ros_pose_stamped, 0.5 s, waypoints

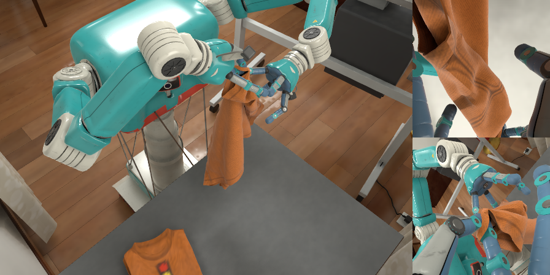R 444 -54 1329, 8 78 -62, -15 -60 -78, 0, tips 0 -3 123, 75 0 122, 0 4 127, -84 0 118. L 457 -7 1201, -1 -97 -25, 85 12 -51, 96, tips 0 55 123, 92 0 112, 0 -54 123, -92 0 112. Base. Camera 800 -471 1841, -43 39 -81, 68 74 0
right_pose: {position: {x: 0.4443, y: -0.0537, z: 1.3292}, orientation: {x: -0.895, y: 0.083, z: -0.003, w: 0.438}}
right_gripper: {position: 0.0000}
right_thumb: {thumb_x: 0.0000, thumb_y: -0.0032, thumb_z: 0.1232}
right_index: {index_x: 0.0754, index_y: 0.0000, index_z: 0.1221}
right_middle: {middle_x: 0.0000, middle_y: 0.0036, middle_z: 0.1269}
right_ring: {ring_x: -0.0836, ring_y: 0.0000, ring_z: 0.1185}
left_pose: {position: {x: 0.4573, y: -0.0074, z: 1.2007}, orientation: {x: 0.390, y: 0.689, z: -0.535, w: 0.295}}
left_gripper: {position: 0.0957}
left_thumb: {thumb_x: 0.0000, thumb_y: 0.0546, thumb_z: 0.1226}
left_index: {index_x: 0.0922, index_y: 0.0000, index_z: 0.1120}
left_middle: {middle_x: 0.0000, middle_y: -0.0545, middle_z: 0.1230}
left_ring: {ring_x: -0.0921, ring_y: 0.0000, ring_z: 0.1121}
base: {forward: 0.0000, left: 0.0000, turn_left: 0.000}

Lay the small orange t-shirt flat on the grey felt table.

right_pose: {position: {x: 0.4442, y: -0.0537, z: 1.3294}, orientation: {x: -0.895, y: 0.083, z: -0.003, w: 0.438}}
right_thumb: {thumb_x: 0.0000, thumb_y: 0.0282, thumb_z: 0.0940}
right_index: {index_x: 0.0757, index_y: 0.0000, index_z: 0.1215}
right_middle: {middle_x: 0.0000, middle_y: -0.0472, middle_z: 0.0727}
right_ring: {ring_x: -0.0853, ring_y: 0.0000, ring_z: 0.1179}
left_pose: {position: {x: 0.4554, y: -0.0153, z: 1.1986}, orientation: {x: 0.392, y: 0.690, z: -0.532, w: 0.295}}
left_gripper: {position: 0.0958}
left_index: {index_x: 0.0962, index_y: 0.0000, index_z: 0.1081}
left_middle: {middle_x: 0.0000, middle_y: -0.0552, middle_z: 0.1223}
left_ring: {ring_x: -0.0953, ring_y: 0.0000, ring_z: 0.1090}
